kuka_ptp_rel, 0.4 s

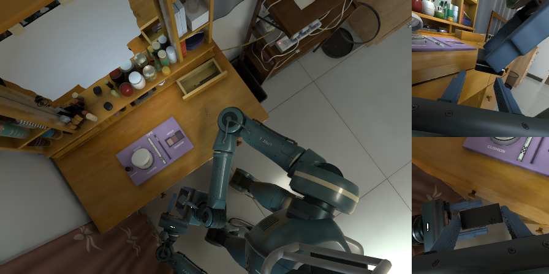R joints 69 16 -97 121 -146 95 98, 376 14 47, 54 7 -84, 13 -99 0, 71. L joints -1 11 -12 90 -79 70 -93, 383 22 -6, 13 -99 -2, -99 -13 1, 50. Torso joints 315. Base. Camera 358 -130 1097, 4 -10 -99, -91 -43 1

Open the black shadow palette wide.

R: PTP_REL {A1 -0.08, A2 -0.38, A3 -0.21, A4 -0.28, A5 -0.15, A6 -0.16, A7 -0.24}
R: GRIP(61.3)
